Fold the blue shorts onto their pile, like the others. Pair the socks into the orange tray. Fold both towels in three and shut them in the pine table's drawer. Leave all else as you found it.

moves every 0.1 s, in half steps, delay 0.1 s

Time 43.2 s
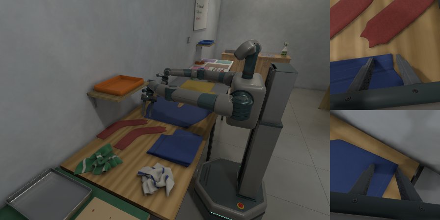C529 R482683663466594502509501600056e588620645 L458682553483589458410503543058e511611507

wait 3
R500504497501500499492 L503504497500500500493
L504504496
R501504499503500500492 L504504496501500501493
hold
R503504500503502500493 L503504495501500501490
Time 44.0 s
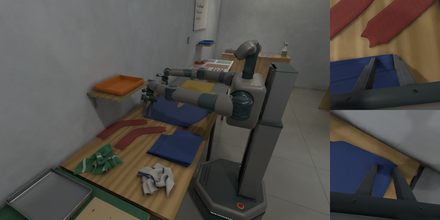C529 R482683663466594502509501600041e588620645 L459682553483589458410503543044e511611506

R503506500 L503504495500500500490
R501506501501500499492 L503504495500500500494
L505504493
R501504501501500499493 L505504493501500501492
hold
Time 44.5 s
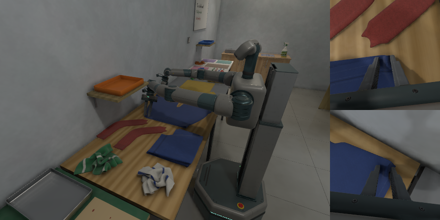C529 R482683662466594502509501600021e588620645 L460682553483589458410503543021e510611505

R503506503501500499492 L503504495500500500492
L505504493
R503504503501500499495 L505506493500500500495
hold
L503504492
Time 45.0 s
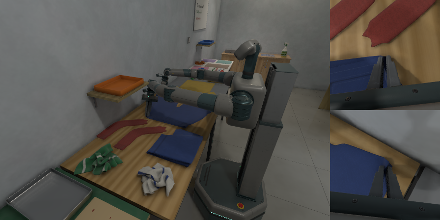C529 R482683663467594502509501600008e588620645 L460682552483589459410502543008e509611504

L505504493
hold
hold
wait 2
R504492499503500500500 L505496493
R507474499503498500500 L509486492501500501500
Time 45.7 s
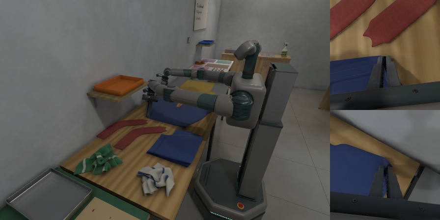C529 R482683663467594502509501600008e588620645 L461682552483589459410502543008e509611503

R511450498504492502495 L513472491503500503500
R517426495505488503500 L515460490504500504495
R523414490507484505500 L519454491502502506500
R526414487510480505500 L520454493501504507500
R531416486512476505500 L519456494500504508500
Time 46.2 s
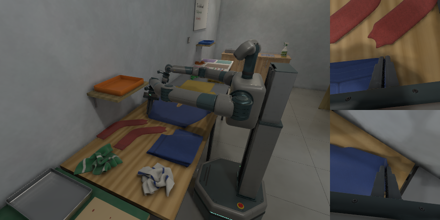C529 R485670662465593503501497600004e593615648 L464675551479589461410498544004e504606497

R535418485515472505500 L517460493501504510500
R538420482515470505500 L517462493501504510500e494464490
R544422480515468505500 L519462491501504510500e495456488
R547424477514466504500 L520464490502504509500e495454488
R551428476515466502500 L519466491504504507500
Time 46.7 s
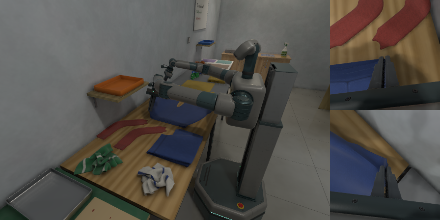C529 R493654658460592505480486597004e603609653 L467667550471588462412492547004e502598492

R552434475514466501500 L519468491504504507500
R554436473514466501500 L518470490502504506500e496470487
R558440472514466498500 L516472491502504506500e499466490
R560442471514464498500 L517474493502504506500e502462493
R561446470514464498500 L517478493502504506500
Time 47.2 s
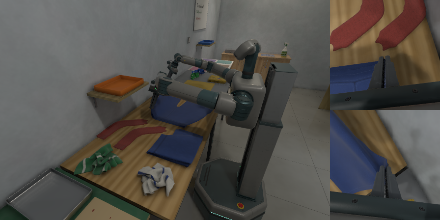C529 R504642653459591505458476587004e613605656 L471661549466587465414486549004e501590488

R561450470514466498500 L516480491502504506500
R563456468514466495500 L515482490
R563462468514468495500 L513484491501502504500
R555470472514472495500 L512488492501502504500
R545478479510478496500 L509492495
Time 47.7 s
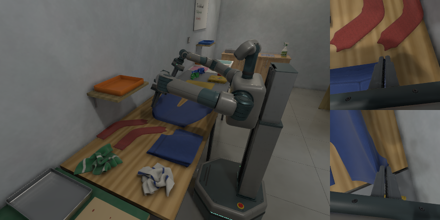C529 R517634646460591505437469571004e622602658 L474658548462586467416482551004e500586485

R529484488507486496500
R516490494504492499500
R506494498 L502498496
hold
hold
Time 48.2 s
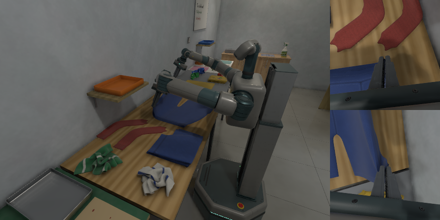C529 R519633645460592504434468567004e624601658 L474657548462586467416482551004e500586485

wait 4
B498500500
B490501500
B477501500
B463502500
B451503500
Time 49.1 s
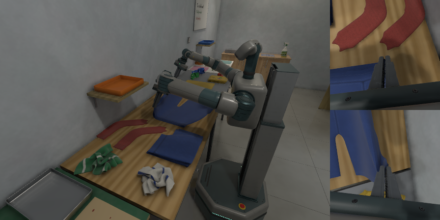C529 R524633643461592504433468567004e632601655 L479658545462586467416483551004e508585481

B443504500
B439504500
B439504500
B443504501
B450503501
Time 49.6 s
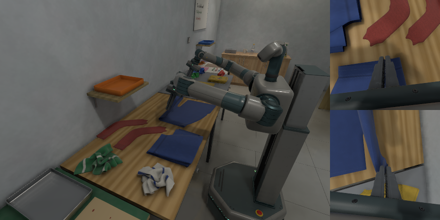C529 R553632629460591504434468567004e660601641 L508657531461586467416482551004e536586467

B460502500
B474502500
L497502500500500500500 B488501500
hold
L497502497
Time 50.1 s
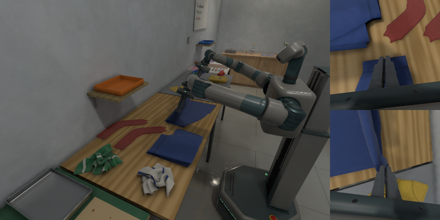C529 R566633623460592504434468567004e670601636 L521657525462586467416482551004e547586462

hold
hold
hold
hold
hold
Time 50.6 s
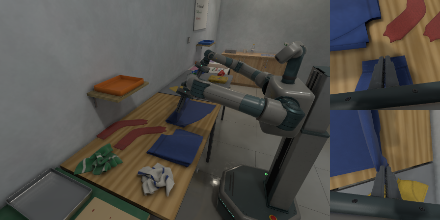C529 R566632623460591504434468567004e671601636 L521657525461586468416482551004e547586462

R500498497500500500500 L500498497
hold
hold
hold
hold
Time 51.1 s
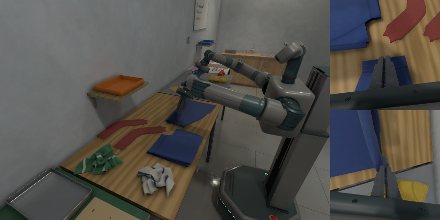C529 R566633622460591504434468568004e671601636 L521657525462586467416482551004e547586462

R509500495503494497500 L502502496503500500500
R518506487504486496500 L503504495
R530512479507476493500 L505508493506502500500
R538518474510470491500 L505510493508502500500
R543522470512466489500 L506512492508502500500
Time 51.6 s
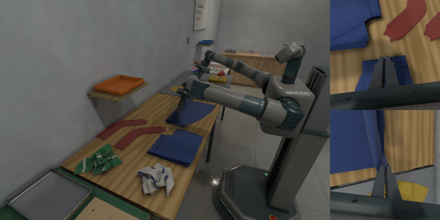C529 R570635619463593503424468557004e673602636 L522659524461588471416480551004e546586460

R546524470513464491500 L506514492510502499500
R544526471513462491500 L506514492508502500500
R544528471512460492500 L506514492510502499500
R541530471512460492500 L506514492508502500500
R541530471512460492500 L508514491510502499500
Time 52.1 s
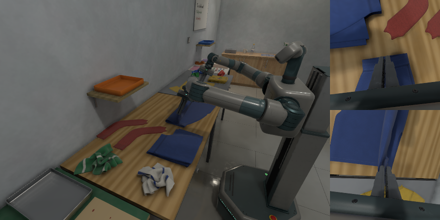C529 R579642614467594502410468531004e678603637 L523662523461589477417477551004e544588455

R540530470510462494500 L506514489510502502500
R538532471512462495500 L506514489511502501500
R540534473510460496500 L505514490510502502500
R538534474510460496500 L506514492508500500500
R537536475509460495500 L508516491508500500500
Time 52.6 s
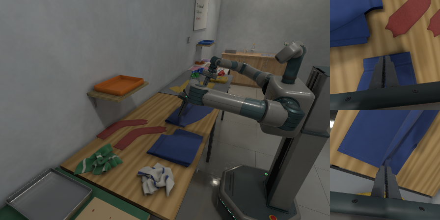C529 R587649608470595500405470502004e683606637 L524665522461591484418473550004e542590449

R537538475507460496500 L508516491508500500500
R534538475507460496500 L506516489511502501500
R534540475509460498500 L506516489511502501500
R534540478507460499500 L506514489510502502500
R532542479507458499500 L506516489508500500500
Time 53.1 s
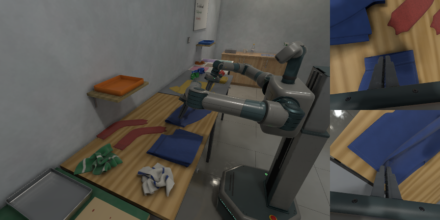C529 R593657603471596497408471474004e689608637 L526669520460591491418469549004e540593443

R532544479507458499500 L506516489508500500500
R531546481507458499500 L506518489508500500500
R530548479507460499500 L508518488508500500500
R528548480506460498500e516504499 L508518488508500500500
R528550480504460499500 L506516486508500503500
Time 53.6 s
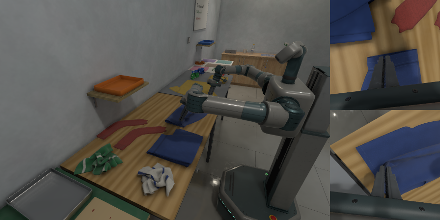C529 R599667599473596492420473447004e694610637 L527673519461592497418466547004e538596439

R527548482504460499500 L505516488508500503500
R522542486504466499500 L505514490507500502500
R516532488503472500500 L505512493506500500500
R512520492
R506508495 L502502496
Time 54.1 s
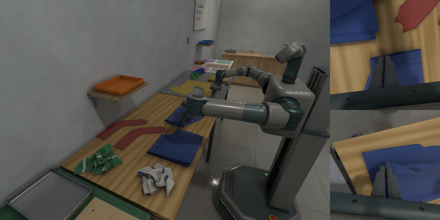C529 R602675597475596489432474431004e698611637 L528676518460592501419464546004e538598435

hold
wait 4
R499498499
hold
hold
hold
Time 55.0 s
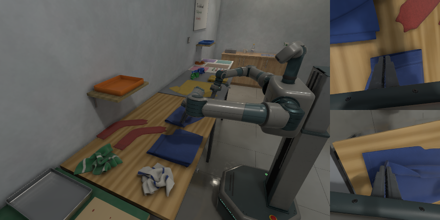C529 R602675597475596489432474431004e697611637 L528676517460592501419464546004e538598435

hold
R504490499500498503500 L503494495504502504500e500494497
R509482498501498507500 L506488495505502509500
R516472497499496514500 L512482492509504516500
R521468497500496518500 L516478491510504520500
R526470499500494524500 L519480488511504525500
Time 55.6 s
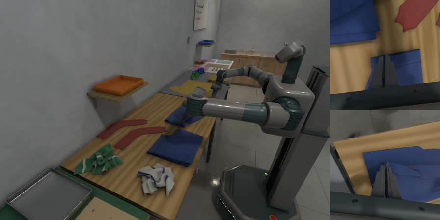C529 R604672597469594488435470430004e704610636 L530674517453588506423456546004e537596433

R527476497500492524500 L519484488511504525500
R527484497501492526500 L519488488513506526500
R527490497503492524500 L519494488513506526500
R529502496504490526500 L518502487513504526500
R529514496506490524500 L518510487511504525500
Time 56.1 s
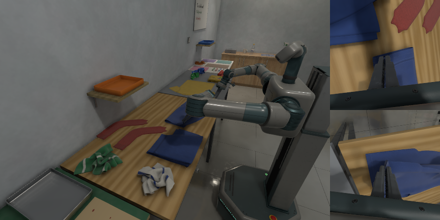C529 R609669597455589487444461427004e721606632 L533672515440579514433440544004e537597431

R529526496504490523500 L516516488510504523500
R526532496505490520500 L515520490507504520500
R521530497505492514500 L512520492506502516500e502524517
R516524497505494512500 L510516494505502512500
R510514499 L506510495
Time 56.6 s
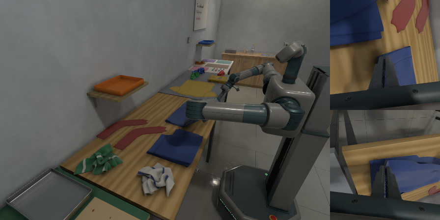C529 R614675596443581486456456421004e732603628 L536676513429567521444428541004e537603434

hold
hold
R501500499
hold
hold
R491498505 L490498501
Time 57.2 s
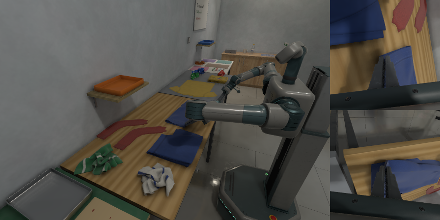C529 R614676596442580486458456421004e733603628 L537676513428566522445427541004e537603434

R481498509501500499528 L483498505500500500528
R481498509 L481496506
R488496505 L489494502
L497494500
R500494500
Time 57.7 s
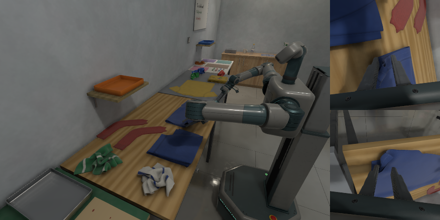C529 R612676597443581487458457421032e731604629 L534676514429566522445427541032e537603433

hold
R501494499500500500511 L503496497501498499511
R507478499499502493500 L514482495499496490500
R514460501498504486512 L527466492495494480506
R514446498497506479500 L527454492493496471500
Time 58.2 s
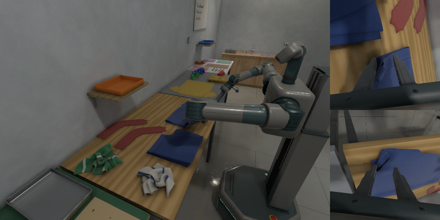C529 R613673598445582487455458421049e730603629 L536674514431570520441430541049e537601433

R510442496497508476505 L520450493492496467505
R500442494496512474500 L509450495491500465500
R492444494494518473503 L503452497491504465504
R486448491494522473500 L500454500490510468500
R481454488496526474500 L496458501492514473500e503464470
